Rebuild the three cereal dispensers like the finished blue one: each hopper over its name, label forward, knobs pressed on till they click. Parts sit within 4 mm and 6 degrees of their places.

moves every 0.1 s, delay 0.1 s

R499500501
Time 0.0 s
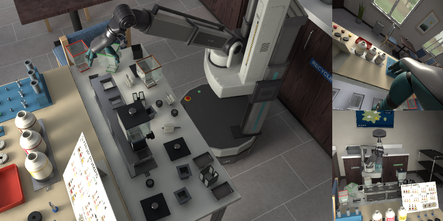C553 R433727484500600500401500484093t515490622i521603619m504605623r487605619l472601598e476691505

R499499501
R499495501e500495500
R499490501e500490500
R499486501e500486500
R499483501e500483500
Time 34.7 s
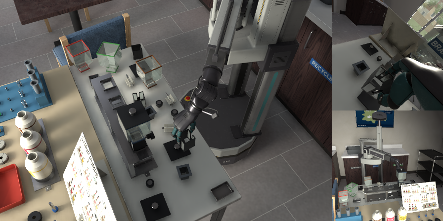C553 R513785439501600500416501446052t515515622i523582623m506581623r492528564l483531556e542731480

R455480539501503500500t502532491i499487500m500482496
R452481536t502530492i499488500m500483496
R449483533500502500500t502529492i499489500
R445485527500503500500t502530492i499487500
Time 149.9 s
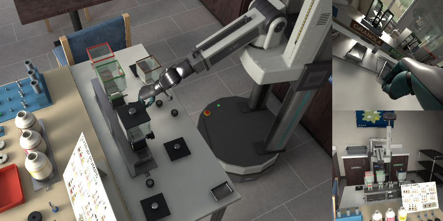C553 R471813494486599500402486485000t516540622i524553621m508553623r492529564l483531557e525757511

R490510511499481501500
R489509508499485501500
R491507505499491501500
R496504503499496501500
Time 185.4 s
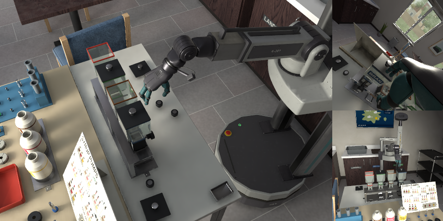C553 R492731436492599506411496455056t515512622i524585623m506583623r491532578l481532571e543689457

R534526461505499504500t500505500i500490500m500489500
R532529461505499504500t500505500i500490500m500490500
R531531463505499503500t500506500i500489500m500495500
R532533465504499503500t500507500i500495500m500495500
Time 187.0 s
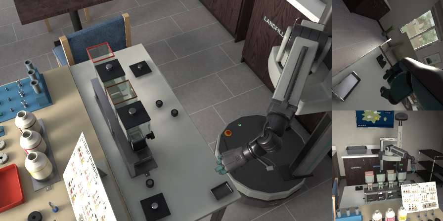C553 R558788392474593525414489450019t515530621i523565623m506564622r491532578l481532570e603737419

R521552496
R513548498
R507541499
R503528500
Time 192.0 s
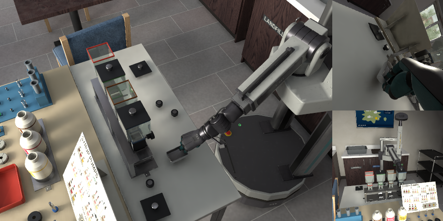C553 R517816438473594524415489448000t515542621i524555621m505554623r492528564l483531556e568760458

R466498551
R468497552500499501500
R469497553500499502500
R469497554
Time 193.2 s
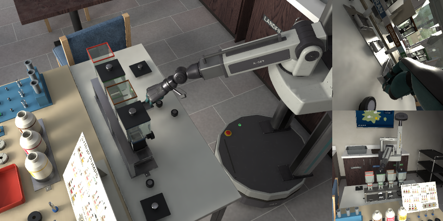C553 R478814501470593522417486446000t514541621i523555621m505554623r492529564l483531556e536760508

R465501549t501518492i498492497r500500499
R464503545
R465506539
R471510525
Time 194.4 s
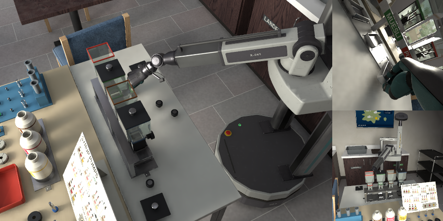C553 R453818529469593522418486445000t514542621i523555621m505554623r492529564l483531556e512766532

R500500499
hold
hold
hold
R502500498499504498500
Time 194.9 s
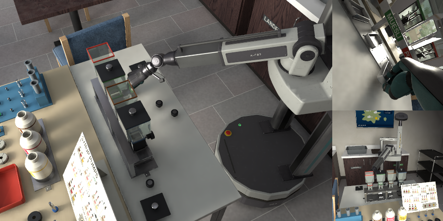C553 R453819529469593522418486445000t514542621i523555621m505554623r492529564l483531556e512766532

R504501495499507496500
R503503496500505496500
R501505499
R500507500
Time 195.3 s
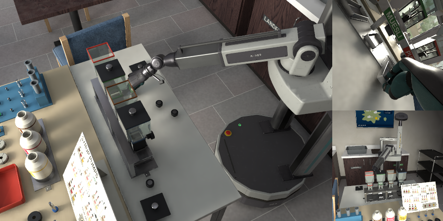C553 R455820527475594523414489451000t514542621i523555621m505554623r492529564l483531556e512765529

R500507500
hold
hold
hold
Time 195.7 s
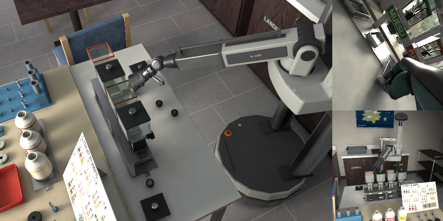C553 R455822527475594523414490451000t514542621i523555621m505554623r492529564l483531556e512767529

hold
R493500497
R486501494501499500500
R481501492501499499500
R479501491t501517493i498491497m501489494
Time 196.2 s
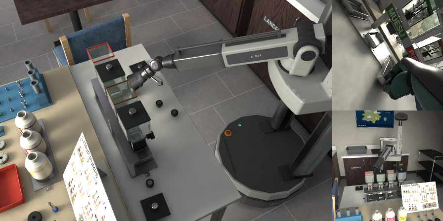C553 R451822526475594524414490450000t514542621i523555621m505554623r492529564l483531556e507767527

R481501491501499499500
R484501493t500513495i499493498m500491496
R490500496t500505498i500498499m498497498r500500499
Rt500500499i500501500m497501500r500500499
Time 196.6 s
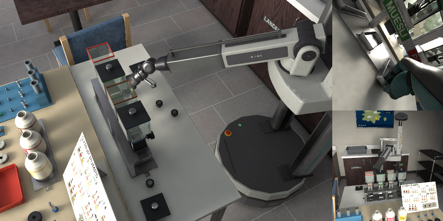C553 R443822523476594525414492449000t514541622i523554621m507554623r492529564l483531556e500767524

R500500500i500502501r499500500
Rt500500499m499501500r499500500
Ri500502501r500500499
Rt500498500i500503501m500503500r500500499
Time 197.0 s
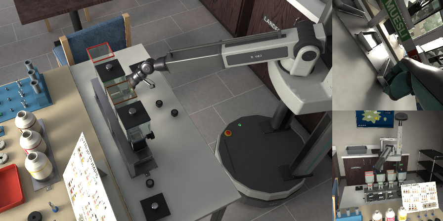C553 R443822522476594525414492449002t514539621i523556621m505556623r492529564l483531556e500767524

Rt501494500i500505501m500505500r500500503l500499504
Ri501505501m501505500r500501506l500500505
Rt501496501i501503501l500501509
R499500500499500500500l500501506
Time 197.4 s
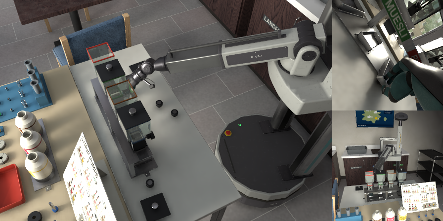C553 R443822522476594525414492449012t514534621i523561623m506561623r492529569l483531560e500767524

R499499500494499503500r499501503l500500506
R498499501488499506500r499501503l500500505
R497499502485499507500r500501503
R496500501484499508500r500501503
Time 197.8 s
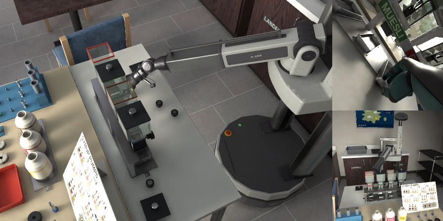C553 R442822522471595513415481450014t515533622i524562623m506562623r491531574l482531567e502770530

R495500500483499509500r500501503l500501502
R494500500483499508500
R492501500484500508500r500500501l500501502
R490501499485500508500
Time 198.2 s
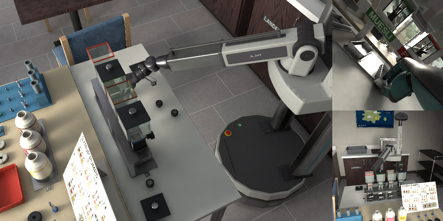C553 R440822521460591490420460456014t515533622i524562623m506562623r492532578l482532569e503778537

R488501497488500506500
R489501496492500504500
R493501497496500502500
hold
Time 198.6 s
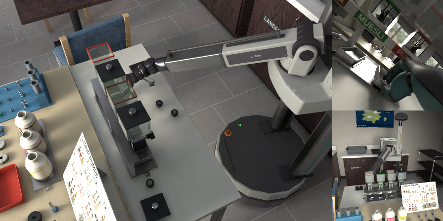C553 R436822520453586478423448463014t515533622i524562623m506562623r492532578l482532570e500783539

hold
R501502500
R503504500
R507503503500500499500
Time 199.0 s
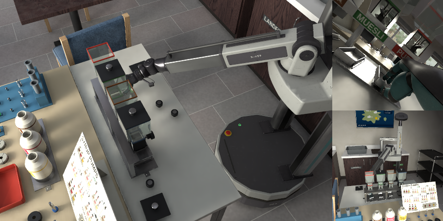C553 R436822519453585477423447464014t515533622i524562623m506562623r492532578l482532570e500783539

R509500505501500496500
R509498505503500493500
R508498504505499491500
R506499503505499490500
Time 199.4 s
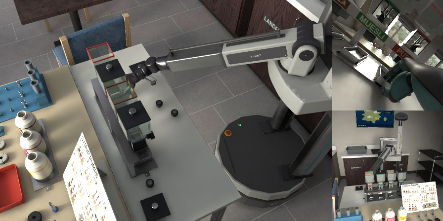C553 R439823521459589479420454462014t515533622i524562623m506562623r492532578l482532570e502781540

R504500502505500489500
R503500501505500489500
R502499501505500489500
R502500501505500490500
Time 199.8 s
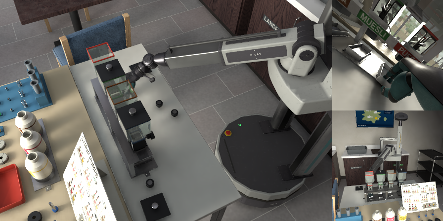C553 R442823522475596487414472458014t515533622i524562623m506562623r492532578l482532570e499773539

R502500501505500490500
R502500501505500490500
R501500501505500491500
R498499499503500494500
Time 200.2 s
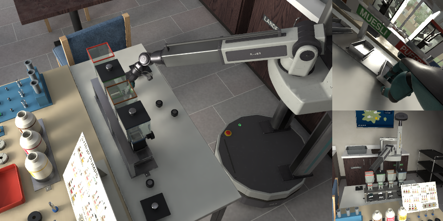C553 R443823523487599493411485457014t515533622i524562623m506562623r492532578l482532570e496769537

R495499498
hold
hold
Rt500503500i500498500m500498500
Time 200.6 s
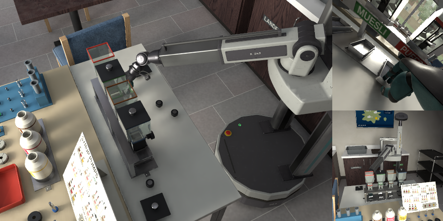C553 R442823523491599495410489457014t515533622i524562623m506562623r492532578l482532570e493767536

Rt500506500i500495499m500495500
Ri500495499m500495500
Rt500505500i500495499m500495500
Rt500505500i500495499m500495500
Rt500505500i500495499m500494500
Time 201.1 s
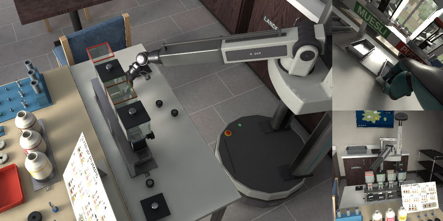C553 R442823523491599495410489457002t515539622i524556622m506556623r492532578l482532570e493767536

Rt501505498i499498500m500498499
Rt502513493i498496498m500495496r500499496l501500498
Rt503520489i498492497m499491494l502499496
Rt503520490i498491497m499490494r500499496
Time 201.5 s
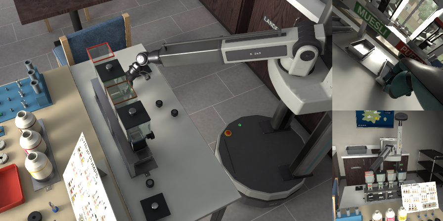C553 R442823523491599495410489457000t515541622i523555621m506555623r492531577l482532570e493767536

Rr500499496l502500496
Rt503518491i498491497r500499496l502500496
Rr500499496l501499496
Rr500499496l501499496
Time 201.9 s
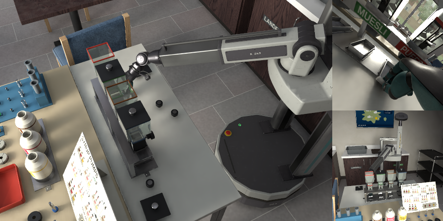C553 R442823523491599494410489457000t515541621i523554621m506554622r492530572l483531563e493767536

hold
R500500500501500500500r500499496l501500497
R504496502503500502500
R510491505505500504500r500499496l500501498
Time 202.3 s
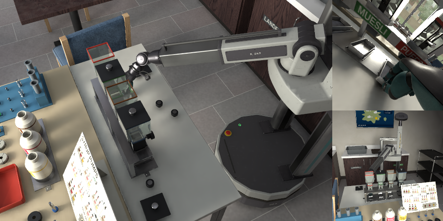C553 R443823523491599496410490457000t515541621i523554621m506554622r492529568l484530559e493767536

R516491508504500503500
R520494510502500502500
R519496510t502519491r500501497
R515497507
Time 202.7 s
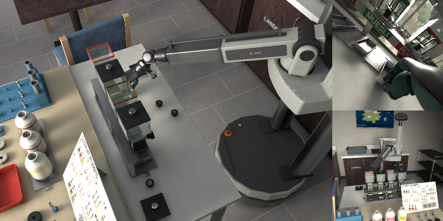C553 R451819527486599500411488456000t515541621i523554621m506554622r492528565l483531557e503764537

R508499504
hold
hold
hold
R499502501
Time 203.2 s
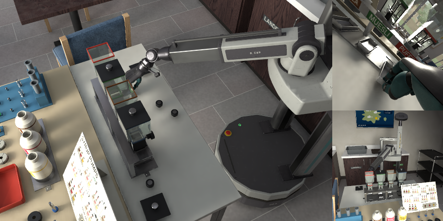C553 R453819528486599500411488456000t514541621i523554621m506554622r493529564l483531557e505764538

R499505501499501500500
R499506501
R499506501499500500500
R499506500
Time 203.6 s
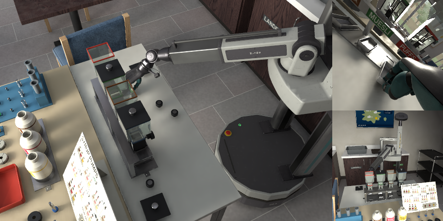C553 R452821528486599500411488457000t514541621i523554621m506554622r493529564l483531557e505766539

R500507500
hold
hold
hold
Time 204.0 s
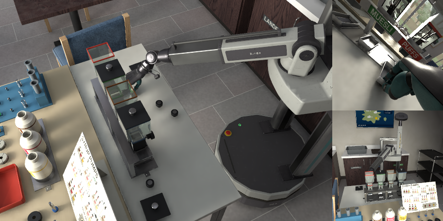C553 R452823528486599499411487457000t514541621i523554621m506554622r493529564l483531557e505768539

R494500497
R487500493500501500500
R482500491
R481499490501501500500
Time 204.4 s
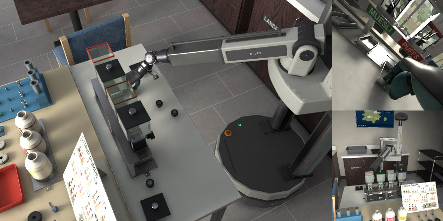C553 R450823527486599499410487457000t514541621i523554621m506554622r493529564l483531557e502768538

R482499491
R485499493500501500500t502514494i499494498m500493497
R491500496t501505498i500498499m500498499r500500499
R497500498t500499500i500501500m499500500r500499500l499500500
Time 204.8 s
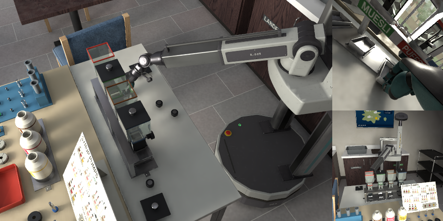C553 R443823523487599500410488458000t515541621i524554621m506554622r493529564l483531557e495768534

Rm499501500r499500500l499500500
Ri500501500r500501500l501500500
Rt500500499i500501500m500501499r500501500l501500500
Rt500498500i500503501m500503500
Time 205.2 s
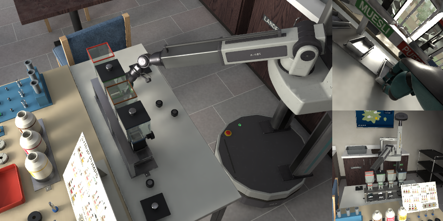C553 R442823523487599500410488459002t514539622i524555621m506556623r492529565l483531557e495768533

Rt500494500i500506501m500506500r500500503l500500502
Rm501505500r500499506l500500508
Rr499501509l500500506
Rt501499500m500501500l500501508
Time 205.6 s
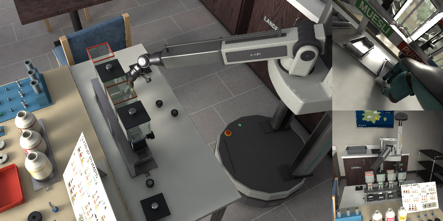C553 R442823523487599500410488459013t514533622i524561623m506562622r492529571l483531562e495768534

R499500499496499505500i500501500r499502505
R498499499493498511500l500501506
R497499499491498515500r500501503
R496500499490498516500
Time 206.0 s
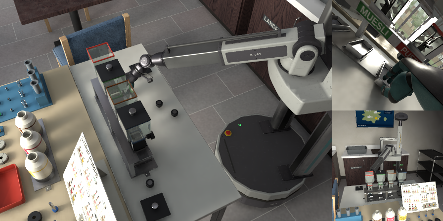C553 R441823522476597493412476458014t515533622i524562623m506562622r491531577l482532568e497770535

R494500498490499516500l500501502
R491500497490500515500
R489501496492500511500
R489501496495500507500
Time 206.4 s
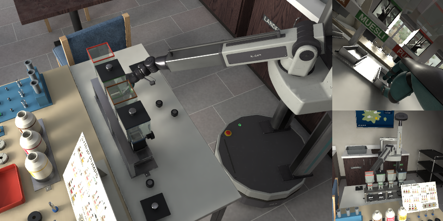C553 R437822520456588480421452462014t515533622i524562623m506562622r492531578l482532570e501780539

R493501497497500504500
hold
R499500500
hold
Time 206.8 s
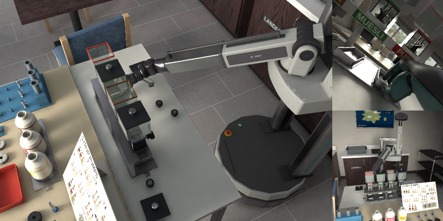C553 R435822519452585477423447464014t515533622i524562623m506562622r492531578l482532570e500784539

R501499501
R510493505
R522487509501500498500t500498500i500502500m500502500
R536485507502499493500t500494500i500506500m500506500
R546487500503498488500t500491500i500509500m500509500
